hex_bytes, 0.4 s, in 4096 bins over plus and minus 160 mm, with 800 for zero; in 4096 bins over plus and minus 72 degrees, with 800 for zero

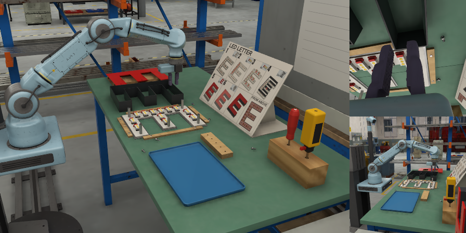R 7 525 1495, -1 100 0, 93 0 38, 19. Base. Camera 622, 0 42 91, 100 -1 0

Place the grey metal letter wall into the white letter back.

800800800800800800BD7800A75801
